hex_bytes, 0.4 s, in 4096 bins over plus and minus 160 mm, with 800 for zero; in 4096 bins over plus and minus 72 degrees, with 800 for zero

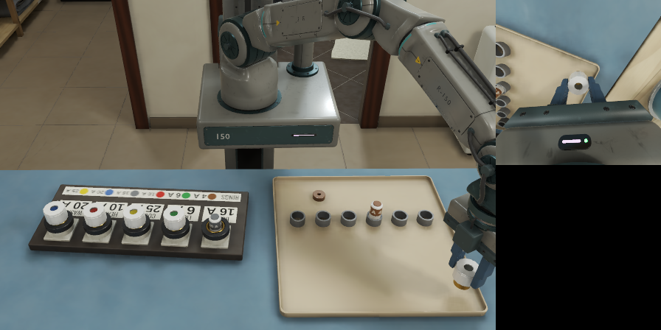R 349 642 503, 0 100 -1, 44 -1 -90, 37. Base. Camera 710, -1 64 77, 100 1 0

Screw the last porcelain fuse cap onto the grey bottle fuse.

654680492804807778FF3800800800
